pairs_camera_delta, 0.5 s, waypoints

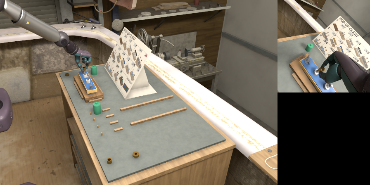R -310 -143 1496, 2 84 55, 71 -40 58, 6, tips 16 32 124, 16 61 126, 7 45 63, -10 43 56, -22 42 51. Base. Camera 792, 0 -85 -52

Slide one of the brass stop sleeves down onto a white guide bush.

position x=+0 y=+20 z=+12 rotation rx=+0.2 ry=+0.1 rz=+0.0 grip=-6 thumb thumb_x=+1 thumb_y=+9 thumb_z=-3 index index_x=+1 index_y=-8 index_z=-3 middle middle_x=+0 middle_y=+0 middle_z=+0 ring ring_x=+0 ring_y=+0 ring_z=+0 little little_x=+1 little_y=-1 little_z=+1
